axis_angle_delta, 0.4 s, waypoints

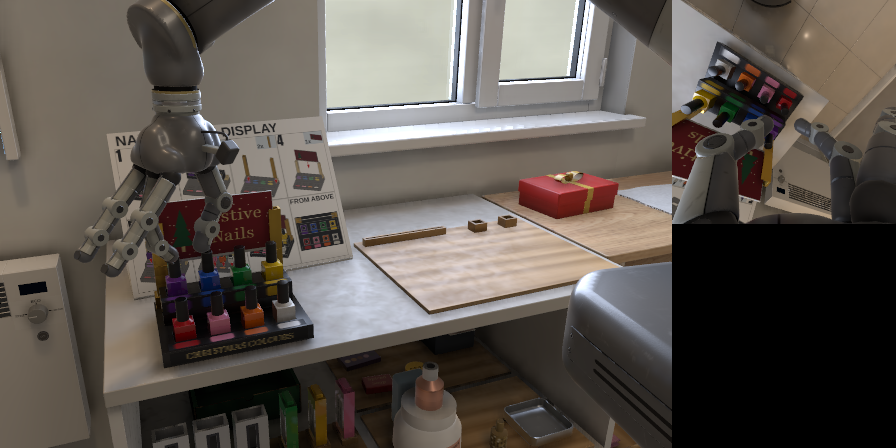R 515 499 973, -2 4 -100, -61 79 4, 28, tips 0 -27 176, 30 123 159, 0 24 178, -30 124 157. Camera -232 450 1260, 92 -20 -34, -21 -98 -1

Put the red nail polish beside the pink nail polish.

position: -2.9 -5.4 4.1; rotation: -0.72 0.69 -0.02 0.4; gripper: 2.8; thumb: 0.0 0.0 0.0; index: 0.0 0.3 -0.3; middle: 0.0 0.1 0.0; ring: 0.0 0.0 0.0
